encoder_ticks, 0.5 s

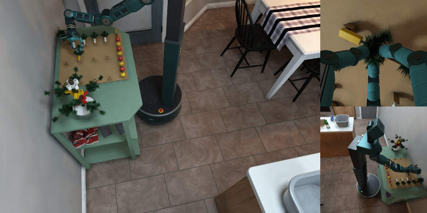R joints -10 51 47 53 -103 92, 581 204 901, -9 19 -98, 31 -93 -21, 19, tips 0 -17 152, 16 9 152, -16 9 152. Torso joints 664. Base. Camera -280 1257 2048, 10 -52 -85, -97 -23 2
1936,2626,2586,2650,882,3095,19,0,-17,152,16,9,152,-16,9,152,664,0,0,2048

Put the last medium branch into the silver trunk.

1925,2628,2645,2635,850,3148,4,0,-6,146,-2,-1,142,2,-1,142,664,0,0,2048
